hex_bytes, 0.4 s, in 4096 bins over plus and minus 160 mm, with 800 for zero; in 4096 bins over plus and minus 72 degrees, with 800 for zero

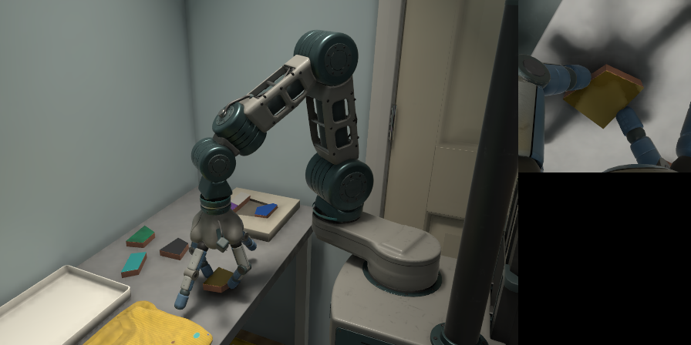R -91 548 756, 0 100 0, -83 0 55, 43, tips 0 -31 156, 118 0 143, 0 30 157, -118 0 143. Camera 579, -1 38 92, 100 2 0

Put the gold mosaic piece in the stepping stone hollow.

6108E260F7FE80467AD3880080D7FF79280084F8007F17F886E80084F
